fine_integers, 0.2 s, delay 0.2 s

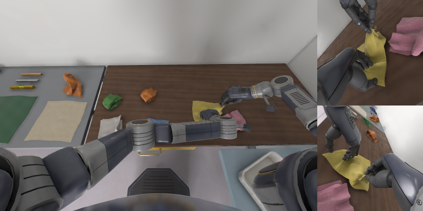R 485 -359 883, 6 18 -98, 30 93 19, 0, tips 15 48 123, 23 58 127, 5 45 122, -13 47 122, -28 49 109. L 394 -271 833, 0 1 -100, -99 14 0, 36, tips 15 -22 124, 21 -72 125, 4 -72 125, -12 -73 122, -28 -74 109. Base. Head 0 57. Camera 103 -3 1469, 54 0 -84, 0 -100 0
48457,-35920,88330,4803,30588,2991,0,1499,4768,12276,2286,5785,12673,480,4467,12205,-1284,4730,12154,-2772,4879,10910,39434,-27060,83299,-20600,23639,46,3564,1453,-2165,12419,2068,-7229,12542,426,-7228,12523,-1240,-7255,12184,-2787,-7449,10920,0,0,0,-9,10012

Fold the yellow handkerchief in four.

48464,-35938,88325,4811,30588,2998,0,2051,8102,10136,1907,3220,11491,497,4033,11958,-1260,4719,12193,-2768,4924,10905,39534,-27076,82452,-20593,23643,46,3564,1468,-2159,12416,2065,-7234,12539,428,-7234,12520,-1238,-7260,12181,-2782,-7467,10919,9,5,-1,-11,10010
